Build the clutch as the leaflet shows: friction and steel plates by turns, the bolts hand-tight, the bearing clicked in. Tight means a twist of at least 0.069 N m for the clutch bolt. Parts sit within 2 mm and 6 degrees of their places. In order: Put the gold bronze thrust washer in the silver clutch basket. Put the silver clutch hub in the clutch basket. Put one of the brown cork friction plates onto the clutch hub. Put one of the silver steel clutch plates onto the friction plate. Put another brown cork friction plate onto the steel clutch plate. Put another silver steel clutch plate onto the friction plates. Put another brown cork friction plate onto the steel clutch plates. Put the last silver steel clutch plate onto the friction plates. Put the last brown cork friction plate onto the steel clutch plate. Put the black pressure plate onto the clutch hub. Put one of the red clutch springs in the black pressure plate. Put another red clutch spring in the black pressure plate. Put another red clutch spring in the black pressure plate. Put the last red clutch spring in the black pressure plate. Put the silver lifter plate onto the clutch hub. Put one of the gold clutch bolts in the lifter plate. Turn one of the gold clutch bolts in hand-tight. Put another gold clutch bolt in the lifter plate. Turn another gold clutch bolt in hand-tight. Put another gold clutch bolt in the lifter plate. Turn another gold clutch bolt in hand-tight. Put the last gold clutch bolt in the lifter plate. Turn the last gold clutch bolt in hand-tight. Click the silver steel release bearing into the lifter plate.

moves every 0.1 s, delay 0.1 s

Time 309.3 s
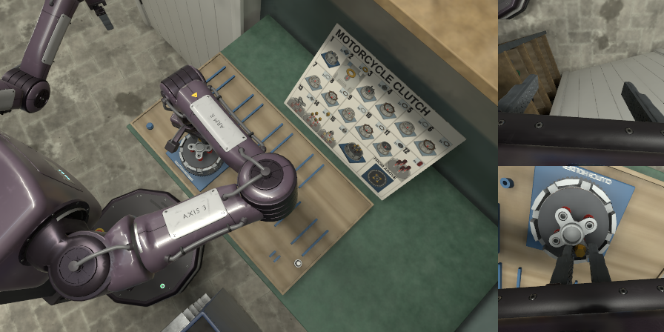C575 R468740334500600500410500543019e508645279 L393736434500600500461500592110e359711356

R504484493500490500500
R509487483500475500500e507487482
R514494474500460500504e509488474
R516501470500453500500e509492471
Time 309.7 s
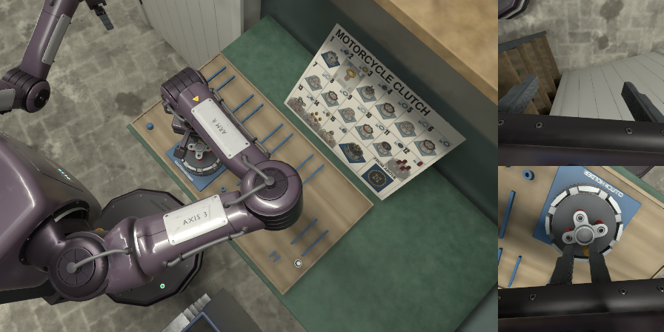C575 R471735329500600500401500517019e510642275 L393736434500600500461500592110e359711356

R517505470500452500500e508496470
R516508471500452500500e506498471
R516510471500451500500e504500472
R516511471500451500500e504502470
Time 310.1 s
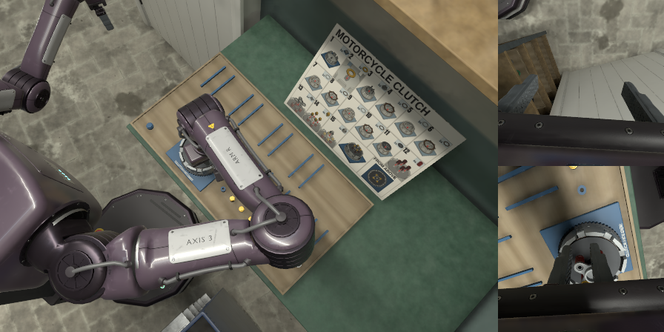C575 R478738317500600500416500446023e513639261 L393736434500600500461500592110e359711356

R516512470500452499500e502502472
R516514470500452499500e501504472
R515514471500452500500e500512468
R514515473500455500500e499517468
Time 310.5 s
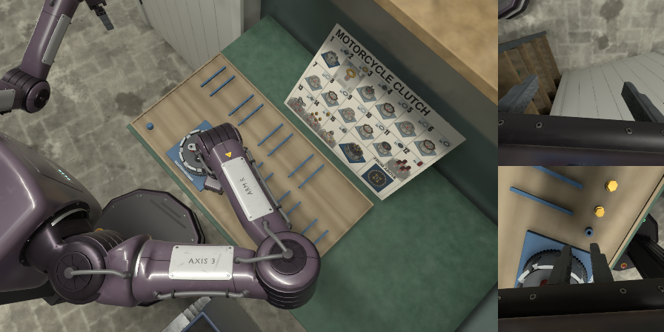C575 R485744304500600500474500403023e514640247 L393736434500600500461500592110e359711356

R513515476500460499500e498515474
R509512483500472499500e498510483
R505508490500484500500e499504492
R502504497500493500500
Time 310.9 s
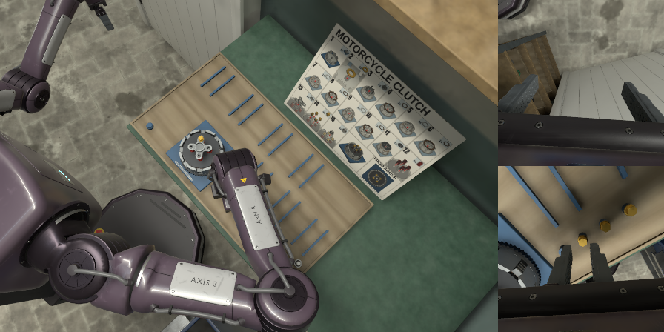C575 R490750295500600500524500403023e513646234 L393736433500600500461500592110e359711356

hold
hold
R499499499
hold
R499499499
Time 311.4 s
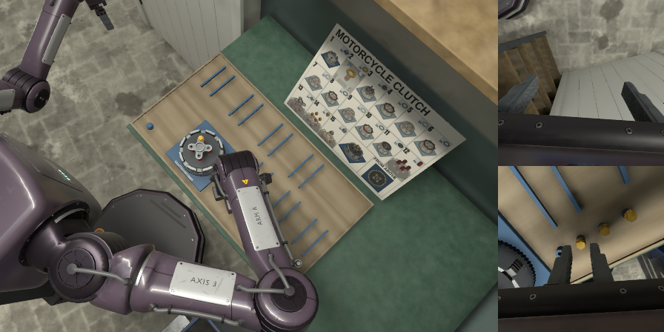C575 R491751295500600500528500404023e513646234 L393736434500600500461500592110e359711356

hold
R498499500
hold
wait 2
R498505499500502500500
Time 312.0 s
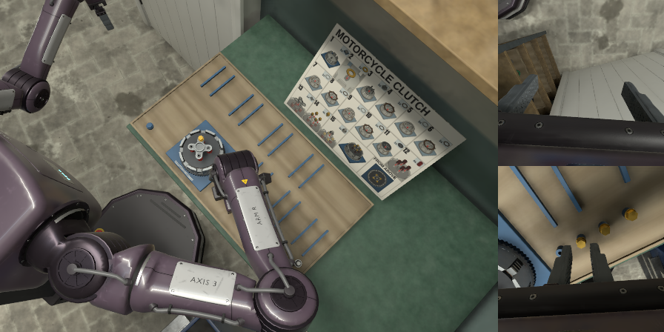C575 R491751295500600500528500404023e513646234 L393736434499600500461500592110e359711356

R498511498500504500500
R498514498500504500500
R499512499
R499508499500501500500
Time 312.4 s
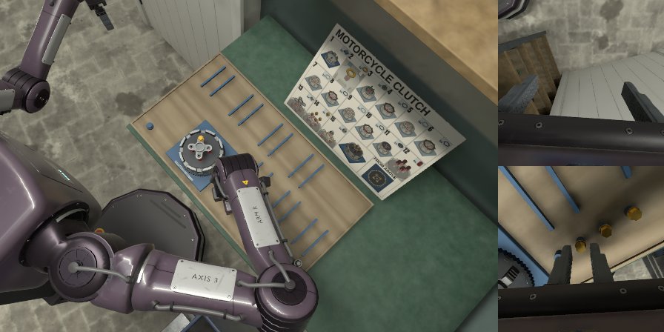C575 R490756294500600500523500403023e513648235 L393736434499600500461500592110e359711356

R499505500
hold
hold
R499499499500500500477
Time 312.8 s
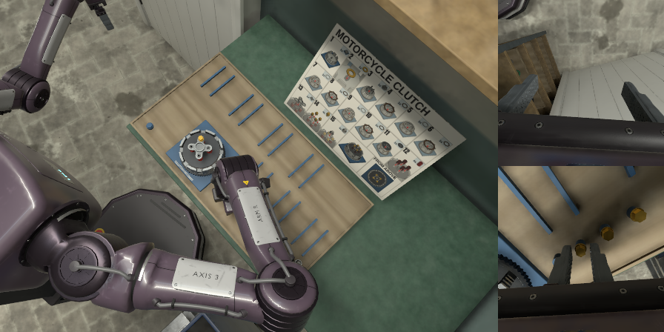C575 R490758294500600500523500403023e514649236 L393736434500600500461500592110e359711356

hold
hold
hold
hold
hold
